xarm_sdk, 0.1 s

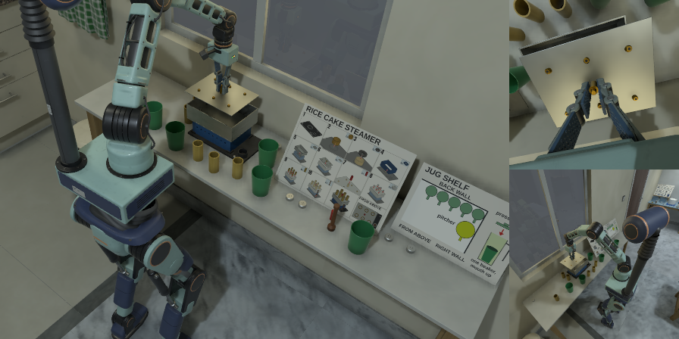R 560 49 209, 1 0 -100, 6 100 0, 15. Base. Camera -747 -869 1308, 63 36 -69, 55 -83 6
arm.set_servo_cartesian([559.8, 49.2, 209.2, -180.0, 0.3, 176.3])
arm.set_gripper_position(92)
base.move(0.0, 0.0, 0.0)

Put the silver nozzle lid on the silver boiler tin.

arm.set_servo_cartesian([539.5, 32.2, 195.1, -179.8, 0.0, 176.3])
arm.set_gripper_position(0)
